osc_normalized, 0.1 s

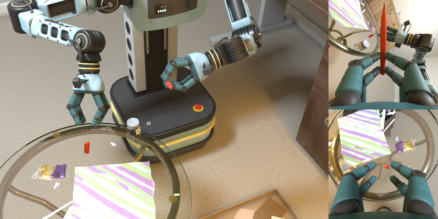R 484 -433 711, 52 -27 -81, -57 -82 -9, 31, tips 19 -24 131, 19 24 131, -19 23 131, -19 -24 131. L 468 -181 762, -10 -96 -28, -46 -20 86, 3, tips 19 9 129, 19 -10 131, -19 -11 130, -19 9 130. Camera 1339 -566 1550, -66 29 -69, 40 92 0

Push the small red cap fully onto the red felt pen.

[0.018, -0.020, -0.050, -0.002, 0.004, -0.003, 0.45, 0.000, 0.000, 0.000, 0.000, 0.000, 0.000, 0.000, 0.000, 0.000, 0.000, 0.000, 0.000, -0.003, 0.003, 0.009, 0.039, -0.088, -0.066, 1.00, 0.000, 0.000, 0.006, 0.000, 0.008, -0.007, 0.000, 0.004, -0.010, 0.000, 0.000, 0.000]
